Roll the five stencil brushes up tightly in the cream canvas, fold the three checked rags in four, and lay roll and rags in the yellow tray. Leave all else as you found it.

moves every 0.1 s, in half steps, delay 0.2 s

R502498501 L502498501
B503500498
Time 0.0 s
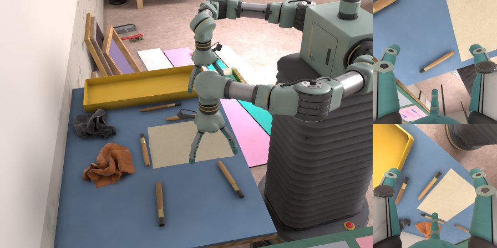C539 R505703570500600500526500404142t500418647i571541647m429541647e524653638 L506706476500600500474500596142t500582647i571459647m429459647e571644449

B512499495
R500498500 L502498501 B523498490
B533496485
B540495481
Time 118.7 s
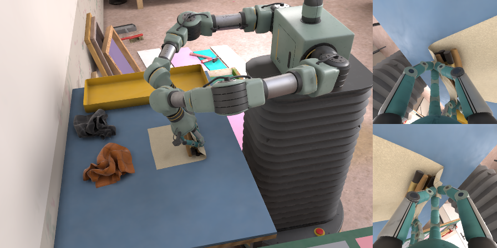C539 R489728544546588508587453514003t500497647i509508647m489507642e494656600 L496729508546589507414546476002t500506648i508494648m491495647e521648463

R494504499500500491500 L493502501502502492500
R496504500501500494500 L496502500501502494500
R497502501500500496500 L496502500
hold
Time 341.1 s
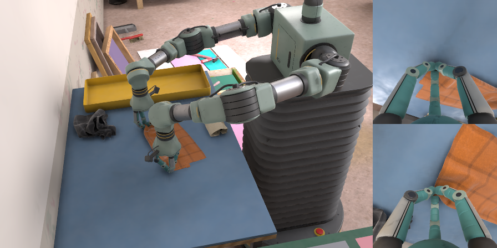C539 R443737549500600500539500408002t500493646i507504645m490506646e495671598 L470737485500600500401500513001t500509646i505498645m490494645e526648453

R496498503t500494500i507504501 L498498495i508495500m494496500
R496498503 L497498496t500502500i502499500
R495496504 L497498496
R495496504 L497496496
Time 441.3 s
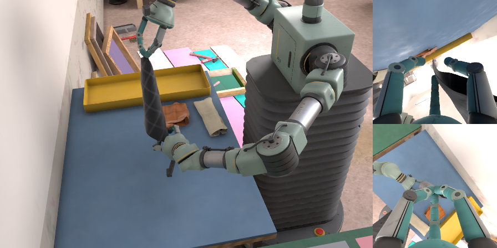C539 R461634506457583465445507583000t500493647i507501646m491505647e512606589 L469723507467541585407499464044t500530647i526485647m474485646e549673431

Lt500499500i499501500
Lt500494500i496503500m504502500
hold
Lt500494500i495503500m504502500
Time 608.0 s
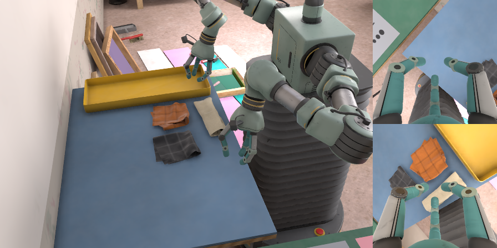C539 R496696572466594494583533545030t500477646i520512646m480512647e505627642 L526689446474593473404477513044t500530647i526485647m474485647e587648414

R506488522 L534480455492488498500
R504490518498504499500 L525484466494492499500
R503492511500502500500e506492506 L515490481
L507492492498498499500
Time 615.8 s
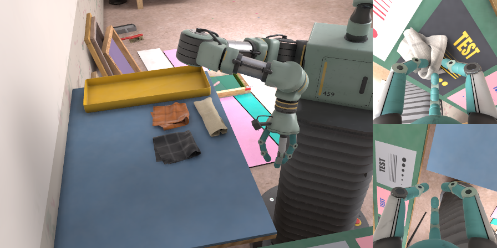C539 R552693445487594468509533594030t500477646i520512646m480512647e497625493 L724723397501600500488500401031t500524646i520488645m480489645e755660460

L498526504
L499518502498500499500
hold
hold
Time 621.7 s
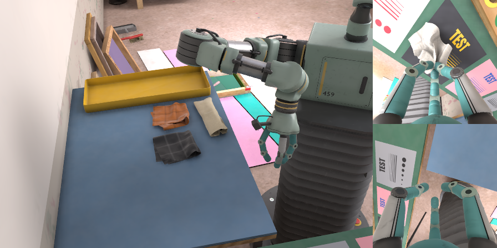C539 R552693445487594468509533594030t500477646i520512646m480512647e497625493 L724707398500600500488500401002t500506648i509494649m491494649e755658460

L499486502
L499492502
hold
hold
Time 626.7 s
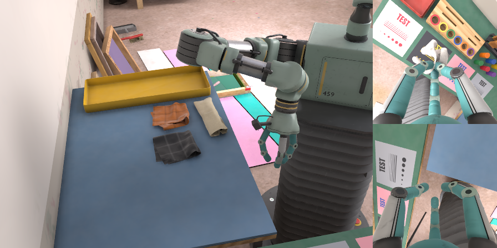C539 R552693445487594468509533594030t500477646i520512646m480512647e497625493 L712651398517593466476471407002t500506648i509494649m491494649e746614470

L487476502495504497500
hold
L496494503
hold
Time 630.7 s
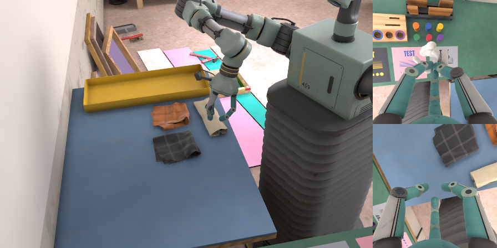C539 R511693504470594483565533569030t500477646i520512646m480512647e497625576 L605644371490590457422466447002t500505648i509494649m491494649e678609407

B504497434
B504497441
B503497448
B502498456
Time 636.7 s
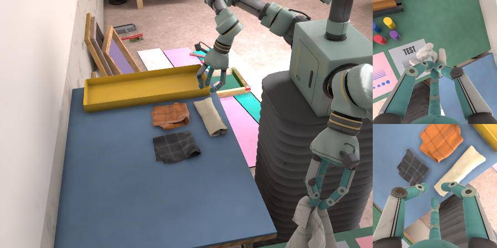C539 R507693547466594495586533540030t500477646i520512646m480512647e521625618 L556656376470586459414458473002t500505648i509494650m491494649e638630387

L478524511496508507500e467566477
L473518515496508507500e461560479
L472512519497508505500e458550481
L469506519497510505500e454542484
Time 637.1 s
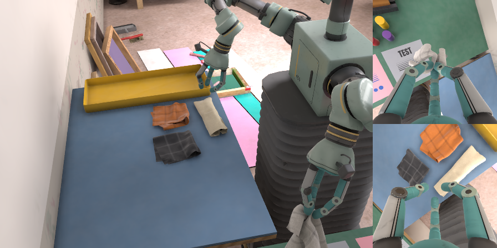C539 R507693547466594495586533540030t500477646i520512646m480512647e521625618 L554661376466584458415454475002t500505648i509494650m491494649e635643383

L468500521499510506500e455534487
L467494523499510506500e457526488
L466490525499510506500e457516490
L466486525497510505500e456510492
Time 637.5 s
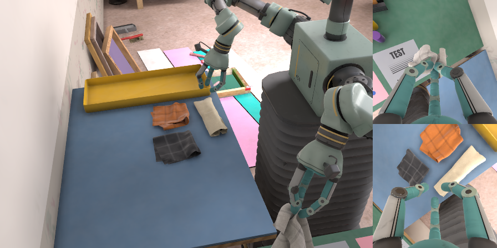C539 R507693547466594495586533540030t500477646i520512646m480512647e521625618 L548664379460582459416450481002t500505648i509494650m491494649e627651380

L469482524497510505500e457506495
L470480525499508506500e459502496
L473476524499508506500e462500495
L476476523499506506500e466496500
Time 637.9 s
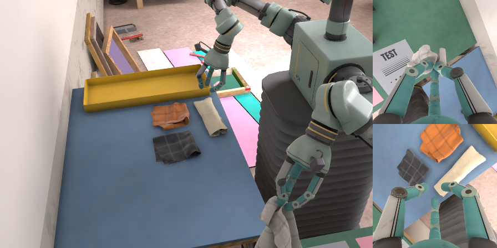C539 R507693547466594495586533540030t500477646i520512646m480512647e521625618 L541662383454580461416446488002t500505648i509494650m491494649e620653379

L478474520499506506500e466496500
L480474519500506504500e470494502
L484476516498506504500e474492502
L489478517e483488502
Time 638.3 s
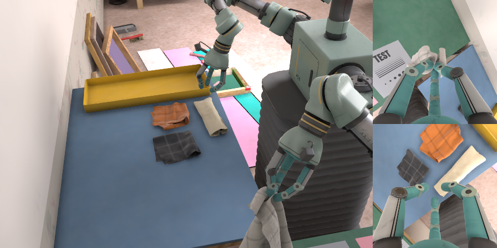C539 R507693547466594495586533540030t500477646i520512646m480512647e521625618 L536659387450578463418443491002t500505648i509494650m491494649e614652378

L491482513498502504500e486486504
L494486511
L499490506
hold
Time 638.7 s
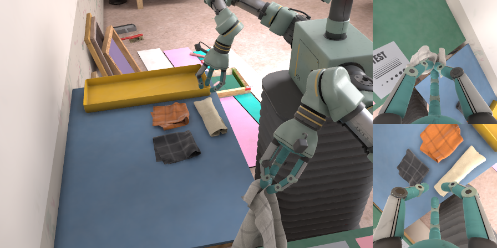C539 R507693547466594495586533540030t500477646i520512646m480512647e521625618 L533655389448577463419442494002t500505648i509494650m491494649e611650378

hold
hold
hold
R500498500498496499500t500497500i502501500m498501500 L496496511500502500500
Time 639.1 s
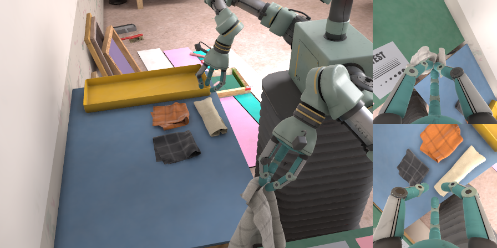C539 R507693547466594495586533540030t500477646i520512646m480512647e521625618 L533654390447577464419441494002t500505648i509494650m491494649e610650378

R497500496496490500500 L489494519501504498500
R492500489494482499500m498501500 L480494532502508496500
R489502487494476499500 L472494542502510496500
R486502483491470500500 L465494551502510496500
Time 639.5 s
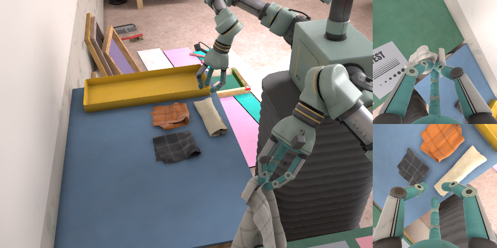C539 R507693546467594494585533541034t500475646i522512646m478512647e521625619 L532654391447577464419441495002t500505648i509494650m491494649e609650379

R487502482491468500500 L460492556502512496500
R486502479490466501500 L461492558502512496500
R485502478489466503500 L461492558502514496500
R486504479489466503500 L461492558502514496500e444474515
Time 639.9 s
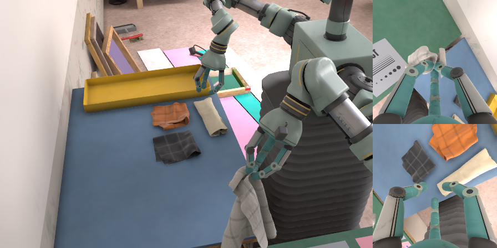C539 R505694543469594484577535554035t500474646i522513646m478513647e522629622 L526654399447579469417444499002t500505648i509494650m491494649e600647379

R486504479488466505500 L458492559502514496500e448472515
R484504480488466505500 L460492560504512497500
R484504480487466507500 L460492560504512497500
R484502480487466507500 L461492558504514497500
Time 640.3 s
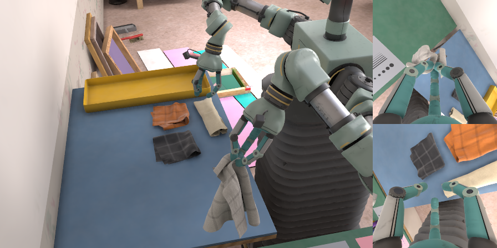C539 R502694538472592472564539566035t500474646i522513646m477513647e522633625 L518653409446580474416446505002t500505648i509494650m491494649e591642382

R486502479486466508500 L461492558502514496500
R486504479485468510500 L461494558501514498500
R485504478485468510500 L461494558501512498500
R485504478487468511500 L463494559503512499500
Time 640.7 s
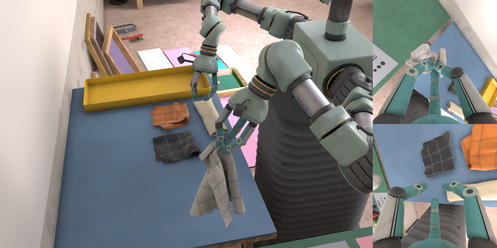C539 R499695534476588460547547575035t500474646i522513646m477513647e522639627 L511652420446582480416447511002t500505648i509494650m491494649e581639385

R485502478486468513500 L466492561504512497500
R486504479485470515500e500522504 L468494562504512497500
R486504479485470515500e498526504 L471494562504512497500
R486504479485470515500e498524504 L473494562503512499500
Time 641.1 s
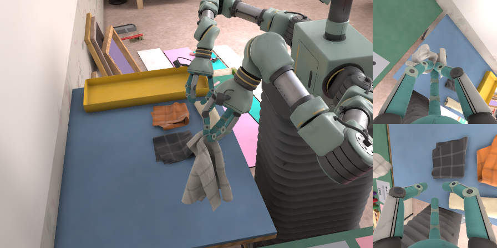C539 R496696529479583448528556578035t500474646i522513646m477513647e522644629 L503652430446583485416448516002t500505648i509494650m491494649e571637390

R485504478484472516500e496534500 L473494562503512499500
R486504476484472516500e496534500 L474496563504512497500
R486504476483474518500e494534494 L474496563504512497500
R486504476485474519500 L474496563504512497500m524515483
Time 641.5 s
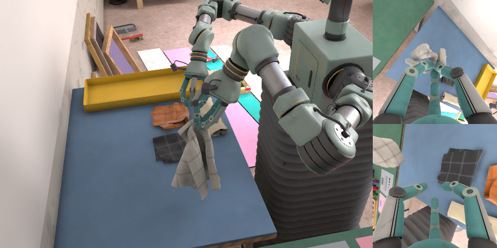C539 R493697525483576437507565576036t500474646i522513646m477513647e522648630 L498651442446584491417449522002t500505648i509494650m491494649e562635395

R485504478484474521500 L473494562503512499500
R486504476484474521500 L473494562503510499500
R486504476481476522500 L474496563503510499500
R486504476483476523500 L474496563504510500500
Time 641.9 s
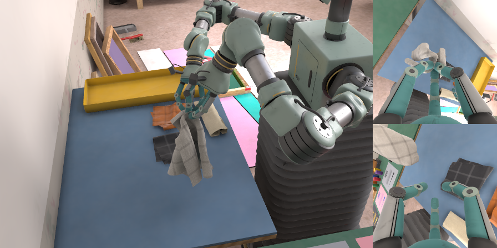C539 R490698520486568428488571569036t500474646i522513646m477513647e521654629 L493651453448585496417450527002t500505648i509494650m491494649e554634402

R487504477483478523500 L475496562504512500500
R488502480484480521500 L476494555504510500500
R492502482486484517500 L481496547503510499500
R493502487490488515500 L485496535
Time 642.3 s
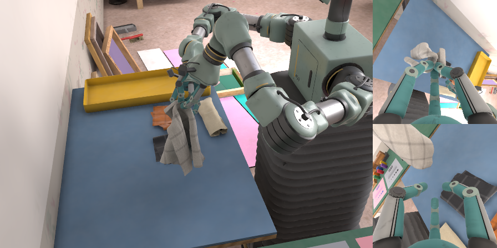C539 R487699516489558419468575558036t500474646i522513646m477513647e520661628 L487650465448585501419450531002t500505648i509494650m491494649e547633409

R497500489492492511500 L490496526503506499500
R498498495
R502498496 L502498505500502500500
R503498499500498500500
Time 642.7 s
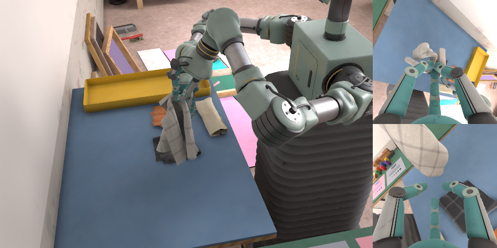C539 R485699513491551414456575549036t500474646i522513646m477513647e520666627 L484650472449586505420450534002t500505648i509494650m491494649e542633414

hold
hold
hold
hold
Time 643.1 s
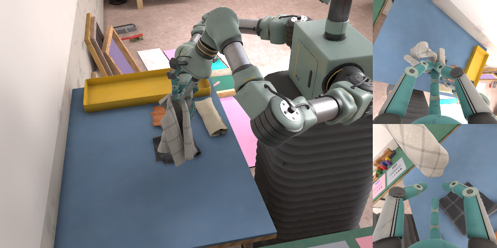C539 R485700512492550414455575548036t500474646i522513646m477513647e520667627 L484650473449586505420450535002t500505648i509494650m491494649e542633414

hold
R504496497
L501498498
hold
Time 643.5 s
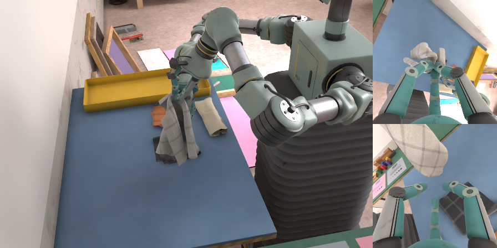C539 R485700513492550414455575548036t500474646i522513646m477513647e520667627 L484650473449586505420450535002t500505648i509494650m491494649e542633414

R504498497
hold
hold
hold
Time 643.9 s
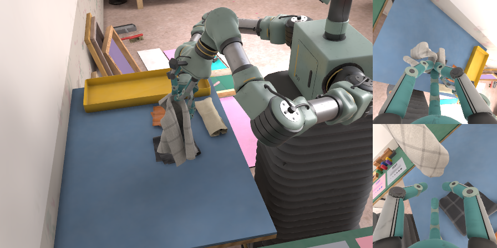C539 R485699512492550414455575548036t500474646i522513646m477513647e520667627 L484650473449586505420450535002t500505648i509494650m491494649e542633414

hold
hold
hold
hold
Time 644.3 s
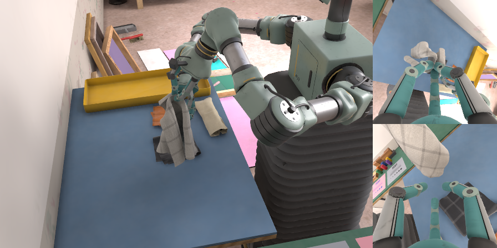C539 R485700512492550414455575548036t500474646i522513646m477513647e520667627 L484650473449586505420450534002t500505648i509494650m491494649e542633414

hold
hold
hold
hold
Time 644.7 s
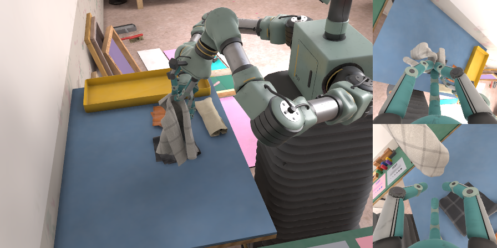C539 R485700512492550414455575548036t500474646i522513646m477513647e520667627 L484650472449586505420450534002t500505648i509494650m491494649e542633414

hold
hold
hold
hold
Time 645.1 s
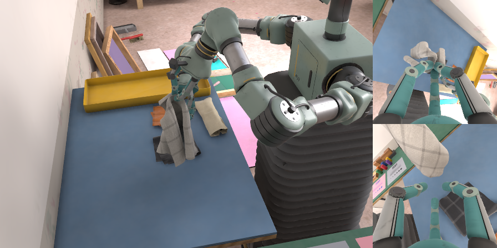C539 R485700512492550414455575548036t500474646i522513646m477513647e520667627 L484650473449586505420450534002t500505648i509494650m491494649e542633414

hold
hold
hold
hold
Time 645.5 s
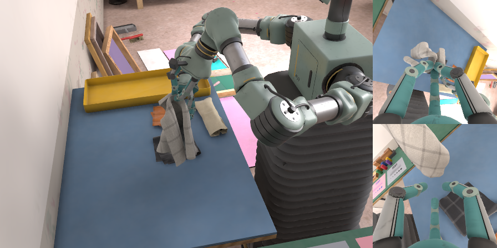C539 R485700512492550414455575548036t500474646i522513646m477513647e520667627 L484650473449586505420450534002t500505648i509494650m491494649e542633414

hold
hold
hold
R501492498t500504500i497498500m503498500 L504498497501504498500
R500486496499498497500t500504499i495498498m505497498 L504498497501510498500e496514498
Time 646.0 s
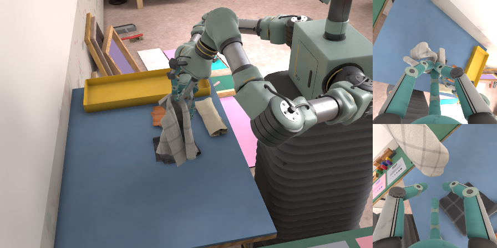C539 R485700512492550414455575548036t500474646i522513646m477513647e520667627 L484650473449586505420450534002t500505648i509494650m491494649e542633414

R499478493498498495500t500502500i498499500m503499500 L503500495501516498500
R499472490499496490500t500504499i495497498m506497498 L503504495500522496500
R499466490497496489500t500509496i489493495m512493494 L502506492500528496500
R498464487498494487500t500502499i498499499m502499499 L502506492502532496500
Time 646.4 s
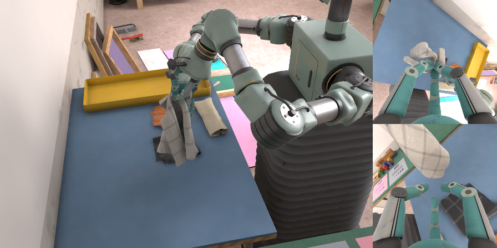C539 R485698512493550413456576547028t500478646i519511645m481511646e519667626 L484650472450586508422451538002t500505648i509494650m491494649e542634414

R497462489498494487500t500497502i504502503m495503503 L503504490504534497500
R496462486498494487500 L504502493504534497500
R496460486497496489500 L504504493504534497500
R496462486498496487500 L503502495503534499500
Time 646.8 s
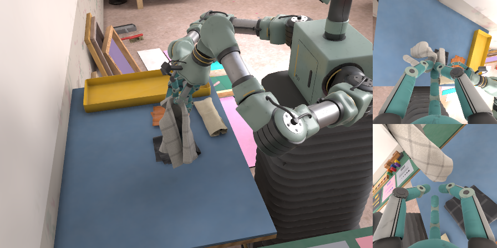C539 R484692510500549413460580545020t500481645i515509644m485509644e517665623 L484652471454587518429452552002t500505648i510494650m491494649e543638411

R497460489496496486500 L501502494504534500500
R497460489496494486500 L501502494504534502500
R497462489497494489500 L502502492505532503500
R496462486497494489500 L504502493505532503500
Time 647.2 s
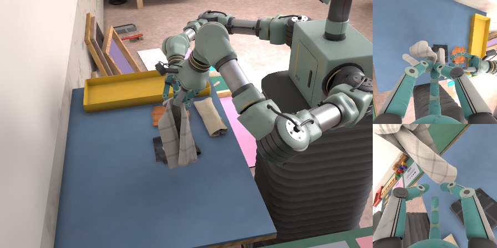C539 R483685507507547412466584542027t500478647i519510647m481511647e515664620 L484653470461587530443452566002t500505648i510494650m491494649e545641409

R498462487498494487500 L503504495507532504500
R497462489496496486500 L503504495506534506500
R497462489498496487500 L501504494506534506500
R495462488498496487500 L501502494508532507500
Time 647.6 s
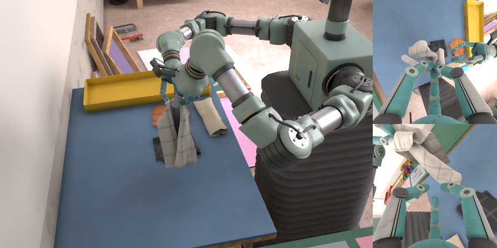C539 R482678505514544411471587539027t500478647i519510647m481511647e513662616 L484654469467585540458448574002t500505648i510494650m492494649e546644406

R496462486498494487500 L501502494508532507500
R498462487496494486500 L501504494509532509500
R497462489495494488500 L501504494509532509500
R497460489495494488500 L503504495510530510500
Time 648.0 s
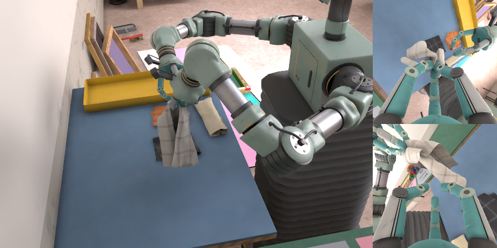C539 R481672502520542411477590537027t500478647i519510647m481511647e511660611 L484655468473582551476443579002t500505648i510494650m492494649e547647405

R497462489497494489500 L503502495509530512500
R497462489498496487500 L503504495509530512500e494528503
R499466490498496487500 L502502496509526512500
R498470492499496490500 L501504498509522509500
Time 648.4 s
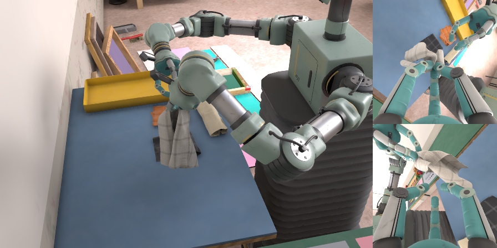C539 R480665500526538411483592534027t500478647i519510647m481511647e509658606 L484656467478577560495438578002t500505648i510494650m492494649e548650404

R498476495497496494500 L503500499507516508500
R500482496497498496500 L503500499504512505500i473516481
R503490499 L504498500503508504500
hold
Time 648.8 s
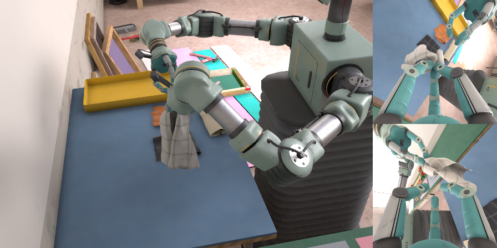C539 R479660498530535411488594533027t500478647i519510647m481511647e508656602 L484657467482573566509434575002t500505648i510494650m492494649e547654404

hold
hold
hold
hold
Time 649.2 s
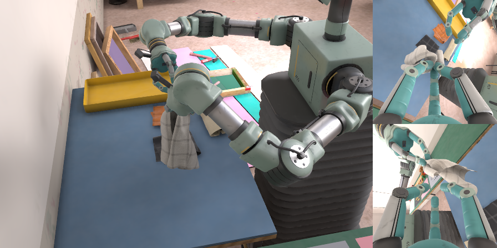C539 R479660498531534411488594532027t500478647i519510647m481511647e508656601 L484657466483572567511433574002t500505648i510494650m492494649e547654404

R503500504 L503498504
hold
hold
hold
hold
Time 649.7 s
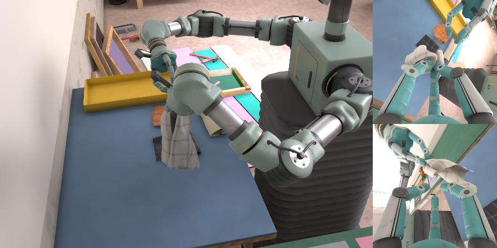C539 R479660498531534411488594532027t500478647i519510647m481511647e508656602 L484657466483572567511433574002t500505648i510494650m492494649e547654404

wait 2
R503498499500500496500
R503500495501500489500
R504504489502500483500
R504506484503500481500e494498474
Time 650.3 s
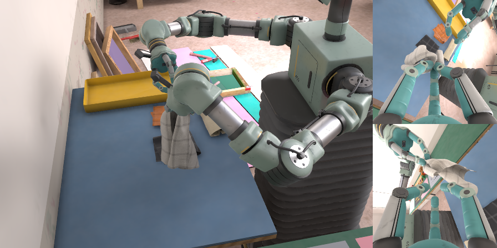C539 R479660499531534411489594532027t500478647i519510647m481511647e508656601 L484657467483572567511433574002t500505648i510494650m492494649e547654404

R506508481504500477500
R505506478504500472500
R505510478505500471500
R505508478505498471500
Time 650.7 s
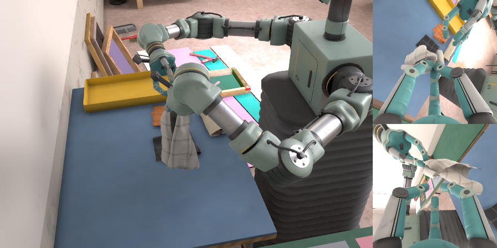C539 R479661496535532412499594534027t500478647i519510647m481511647e507656598 L484657467483572567511433574002t500505648i510494650m492494649e547654403

R505508478505498471500
R506508476504498472500
R510504474504500477500
R515500469503500481500
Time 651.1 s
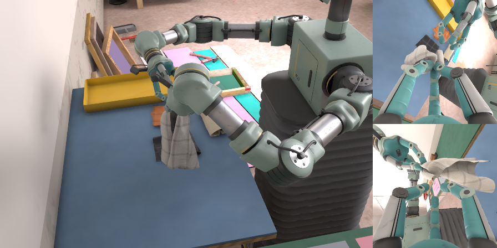C539 R480663492540528413514592536027t500478647i519510647m481511647e506658592 L484657467483572567511433574002t500505648i510494650m492494649e547654403

R519494469
R522490469
R522488473
R519488478
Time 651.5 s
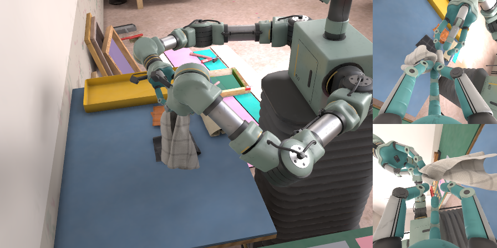C539 R482664486545524414528588539027t500478647i519510647m481511647e505659587 L484657467483572567511433574002t500505648i510494650m492494649e547654403

R513490484
R510492490
R507494495
hold
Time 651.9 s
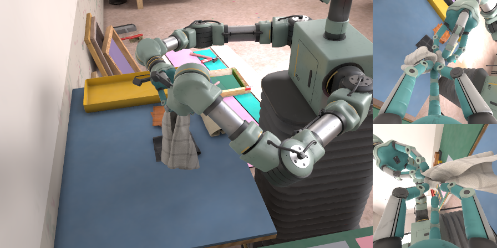C539 R484662481545524414528588539027t500478647i519510647m481511647e505659585 L484657467483572567511433574002t500505648i510494650m492494649e547654403

hold
hold
hold
hold
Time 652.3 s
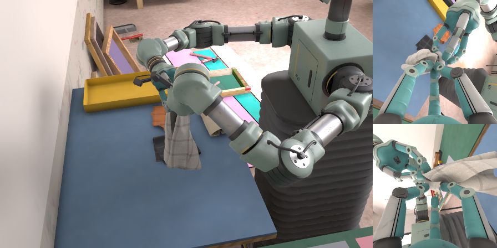C539 R485662480544524414528588539027t500478647i519510647m481511647e505659584 L484657466483572567511433574002t500505648i510494650m492494649e547654403

hold
hold
hold
hold
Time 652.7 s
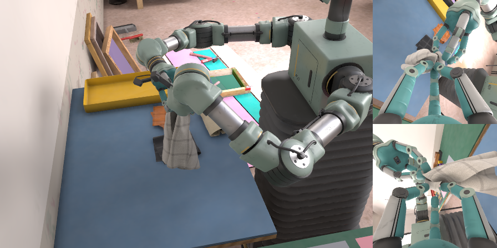C539 R485662480544524414528588539027t500478647i519510647m481511647e505659584 L484657467483572567511433574002t500505648i510494650m492494649e547654403

hold
hold
hold
hold
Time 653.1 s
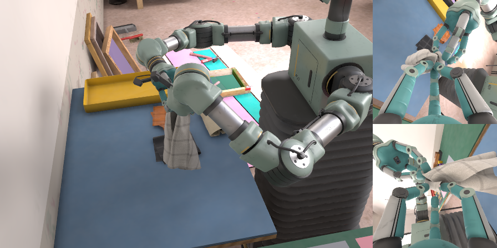C539 R485662480544524414528588539027t500478647i519510647m481511647e505659584 L484657467483572567511433574002t500505648i510494650m492494649e547654403

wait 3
R504496500t500502500i498499500m502499500
R503496499t500505500i495497500m505497500
R504496497t500505500
R502496496t500505500i495497500m505497500
Rt500505500i495497500m505497500
R504498497t500505500i495497500m505497500
